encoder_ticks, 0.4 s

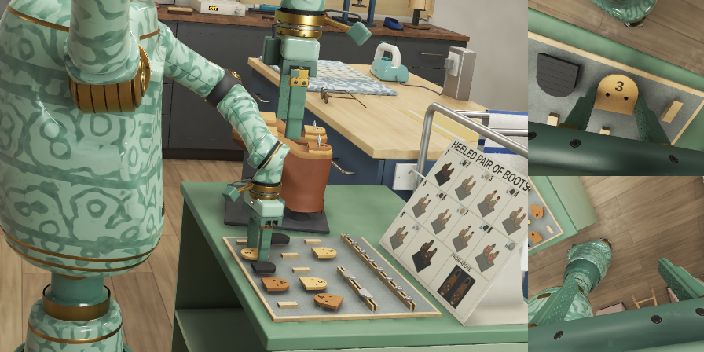R joints 13 130 10 122 164 -100 61, 319 -352 432, 0 0 -100, 0 -100 0, 110. L joints 64 43 -94 115 86 -93 -59, 353 173 29, -1 0 -100, -30 95 1, 52. Torso joints 368. Base. Camera 160 -1557 702, 11 95 -28, 99 -8 10
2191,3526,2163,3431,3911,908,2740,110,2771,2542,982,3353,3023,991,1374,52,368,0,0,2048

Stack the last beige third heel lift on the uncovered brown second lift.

2191,3526,2163,3431,3911,908,2740,110,2815,2559,989,3398,3081,951,1444,42,368,0,0,2048
